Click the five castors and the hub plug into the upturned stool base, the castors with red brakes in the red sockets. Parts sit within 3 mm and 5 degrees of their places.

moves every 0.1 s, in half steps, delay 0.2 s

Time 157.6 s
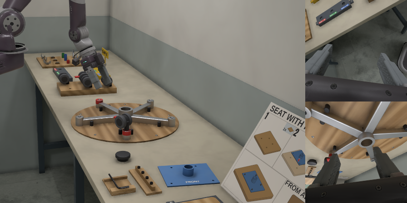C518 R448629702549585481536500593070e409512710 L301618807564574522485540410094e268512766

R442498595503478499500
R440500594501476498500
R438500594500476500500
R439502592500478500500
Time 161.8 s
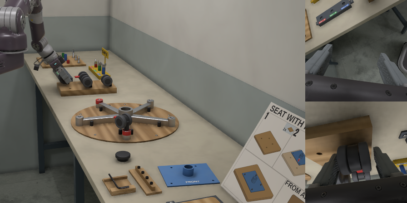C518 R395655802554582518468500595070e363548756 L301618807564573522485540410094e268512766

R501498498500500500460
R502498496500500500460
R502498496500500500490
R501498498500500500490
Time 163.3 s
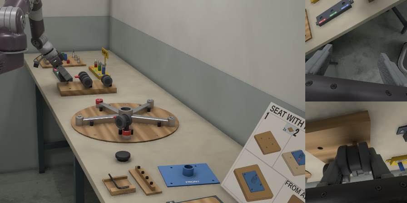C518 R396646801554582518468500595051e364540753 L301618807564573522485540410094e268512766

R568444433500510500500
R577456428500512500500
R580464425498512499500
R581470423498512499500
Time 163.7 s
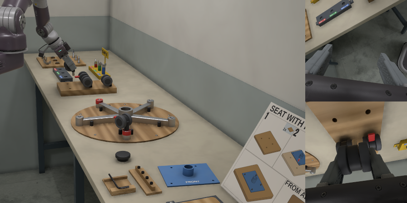C518 R408634790554583515474499596051e373525746 L301618807564573522485540410094e268512766

R579474422500514500500
R582476421500516500500
R582482419497516501500
R582484419498516499500
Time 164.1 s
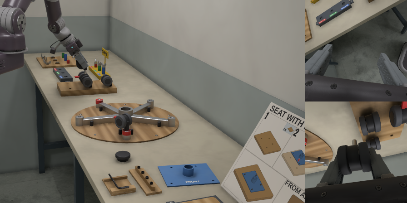C518 R427628772555583509484499599051e384518738 L301618807564573522485540410094e268512766

R582486421500516500500
R580490420500516500500
R579490422500516500500
R582492421500516500500
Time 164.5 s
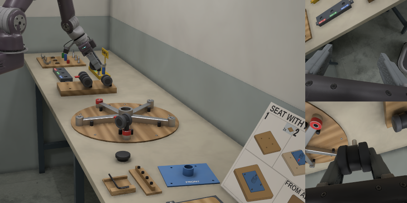C518 R443625757555583503494500600051e396515728 L301618807564573522485540410094e268512766

R582494421500516500500
R582498421500516500500
R582498421500516500500
R581500423498516499500
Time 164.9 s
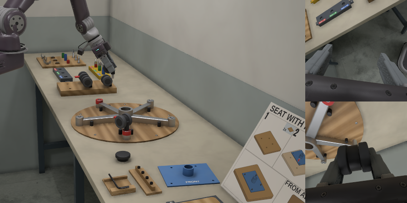C518 R463624738555584496508500600051e408515719 L301617807564573522485540410094e268512766

R581502423498516499500
R578506424500516500500
R579508422501516498500
R580508425501514498500
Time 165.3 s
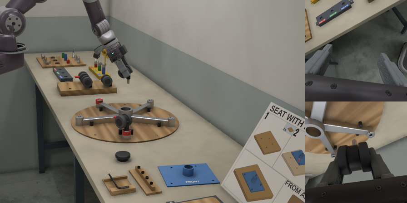C518 R479625723553584490518500598051e418518709 L301617807564573522485540410094e268512766

R580510425500514500500
R578514424500514500500
R579518426501512498500
R579522426499510497500
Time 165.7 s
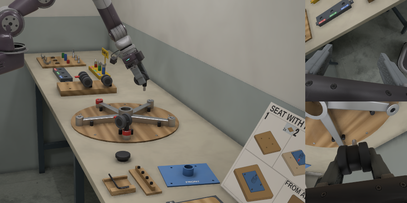C518 R499629704551584484530500595051e428525700 L301617807564573522485540410094e268512766

R577526428498510499500
R569532437501508498500
R558536448501506498500
R538536464
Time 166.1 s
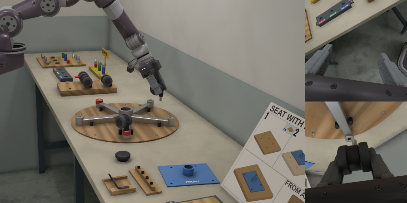C518 R513634690549585480536501593051e437539691 L301617807564573522485540410094e268512766

R519530480499504497500
R506516491
R501504498500500500500
R498498499
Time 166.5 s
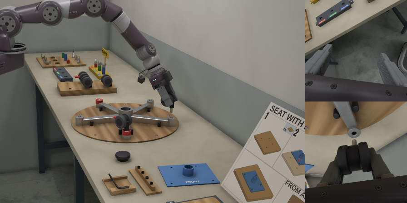C518 R521642683549584478539501592051e440548689 L302617807564574522485540410094e268512766

hold
hold
hold
R496496500
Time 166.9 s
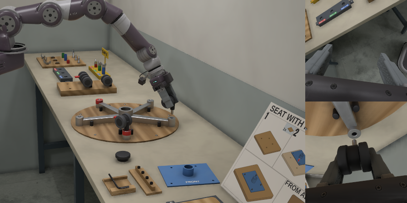C518 R521643683549584479539501592051e440549688 L301617807564574522485540410094e268512766

R493496501
hold
hold
hold
R498498499
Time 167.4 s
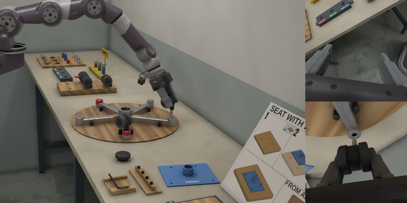C518 R521643683549584479539501592051e440548689 L301617807564574522485540410094e268512766

R498502499
R500506500
R500508500
R498508499502500501500
R498508499
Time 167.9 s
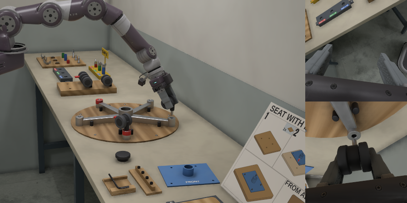C518 R521644683549584478539501592051e440550689 L301617807564574522485540410094e268512766

R498506499
R496508500
R496508500
R498508499
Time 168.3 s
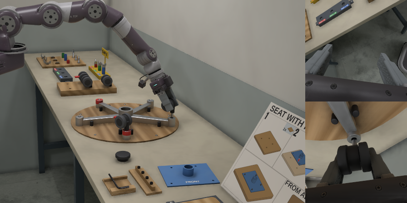C518 R521647683549585479539500592051e441552689 L301617807564574522485540410094e268512766

R498508499
R498508499
R498506499
R496508498
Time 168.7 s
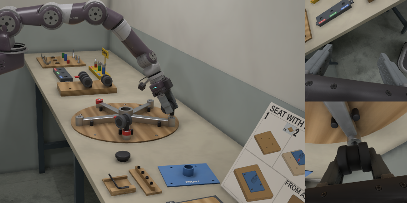C518 R521650683549585479539500592051e441555689 L301617807564574522485540410094e268512766

R496508498
R498508499
R498506499
R498510499
